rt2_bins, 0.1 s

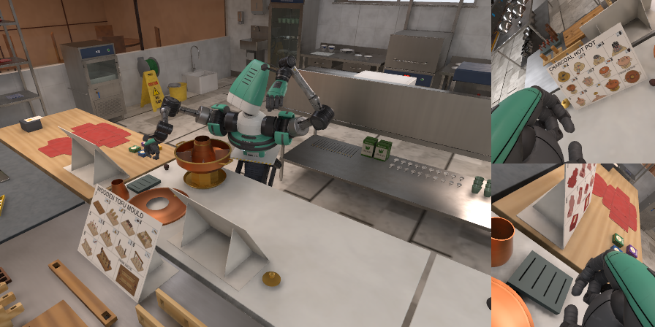R 524 -390 196, 3 -1 -100, -30 -95 0, 5, tips 18 31 105, 18 59 107, 6 43 73, -10 40 65, -22 39 59. L 425 213 488, 0 -1 -100, -99 16 0, 5, tips 18 -31 105, 18 -59 106, 6 -43 73, -10 -40 65, -21 -39 59. Base. Camera 1764 549 981, -83 -29 -48, -32 95 0

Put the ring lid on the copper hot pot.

0 128 128 128 128 128 128 242 128 128 129 127 130 129 128 128 128 128 128 129 128 128 128 128 128 128 128 128 128 242 128 128 128 127 126 128 128 128 128 128 128 128 128 128 128 130 129 122
